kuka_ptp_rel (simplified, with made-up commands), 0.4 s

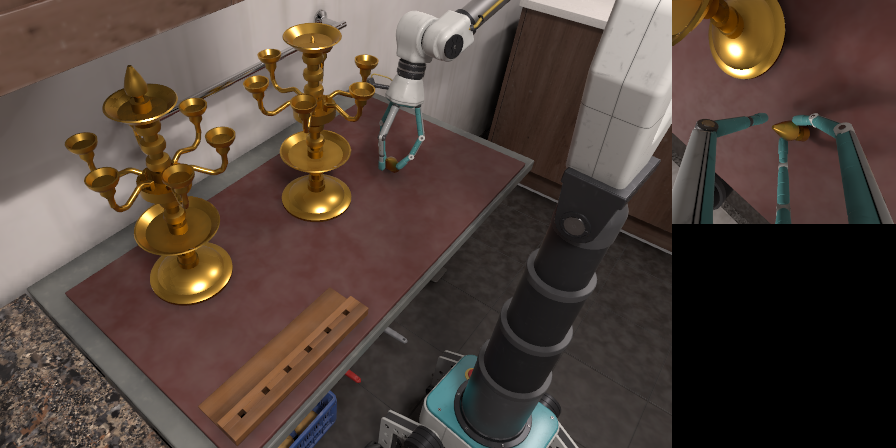R joints 82 42 -114 118 76 -53 159, 454 -59 62, -5 27 -96, 15 -95 -28, 40, tips 0 -34 200, 20 10 202, -20 10 202. Torso joints 533. Base. Camera -116 705 791, 50 -51 -70, -71 -70 1

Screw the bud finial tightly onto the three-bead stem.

PTP_REL {A1 -0.53, A2 3.29, A3 0.02, A4 -1.14, A5 3.15, A6 2.58, A7 -6.17}
GRIP(23.9)
